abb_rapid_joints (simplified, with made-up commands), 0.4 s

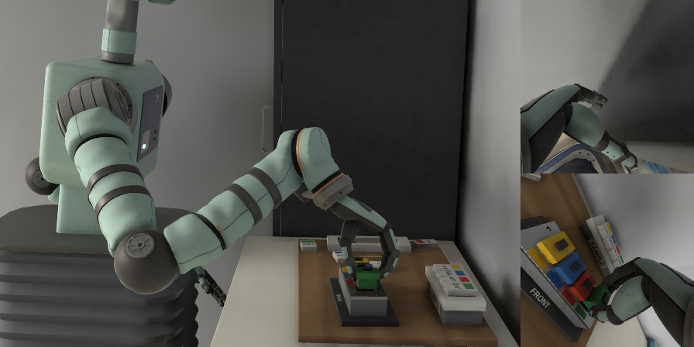R joints 29 48 -6 116 65 -116 54, 507 -357 937, 2 -33 -94, 100 6 0, 28, tips 13 17 104, 18 58 105, 4 58 105. L joints -50 -4 -7 118 23 -26 84, 200 215 673, 63 -58 -52, -28 -79 54, 81, tips 13 10 103, 18 -89 104, 3 -89 105. Torso joints 238. Base. Camera 417 -1433 1301, -7 98 -20, 100 7 0
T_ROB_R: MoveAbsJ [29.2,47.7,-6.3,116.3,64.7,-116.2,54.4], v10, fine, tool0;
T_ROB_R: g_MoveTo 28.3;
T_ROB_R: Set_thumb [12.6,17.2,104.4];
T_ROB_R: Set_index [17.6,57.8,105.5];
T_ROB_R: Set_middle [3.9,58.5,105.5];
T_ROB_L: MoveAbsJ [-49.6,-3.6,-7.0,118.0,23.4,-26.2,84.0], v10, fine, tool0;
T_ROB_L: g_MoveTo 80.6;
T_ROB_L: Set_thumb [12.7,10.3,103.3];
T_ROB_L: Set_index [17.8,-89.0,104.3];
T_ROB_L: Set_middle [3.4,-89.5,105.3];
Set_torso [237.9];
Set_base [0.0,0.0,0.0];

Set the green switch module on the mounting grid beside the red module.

T_ROB_R: MoveAbsJ [27.2,48.1,-6.1,117.1,62.0,-111.5,50.5], v20, fine, tool0;
T_ROB_R: g_MoveTo 13.4;
T_ROB_R: Set_thumb [14.8,40.8,97.6];
T_ROB_R: Set_index [16.7,42.0,100.9];
T_ROB_R: Set_middle [4.1,49.6,102.7];
Set_base [-0.1,-0.1,0.0];
